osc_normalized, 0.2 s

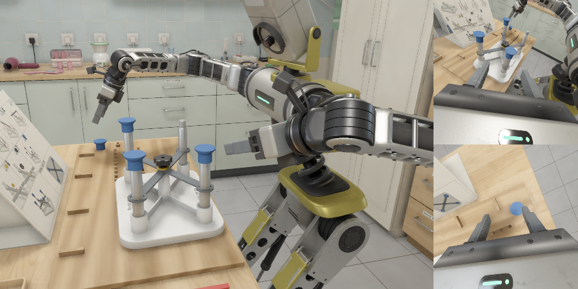R 527 -425 143, 43 -11 -90, -24 -97 0, 68. L 267 279 275, 34 -85 -40, -93 -37 0, 68. Base. Camera 507 854 507, -28 -89 -35, -96 30 2

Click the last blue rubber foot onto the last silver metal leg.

[0.032, -0.124, -0.157, -0.003, 0.006, -0.030, -0.23, 0.000, 0.000, 0.000, 0.000, 0.000, 0.000, -0.23, 0.000, 0.000, 0.000]
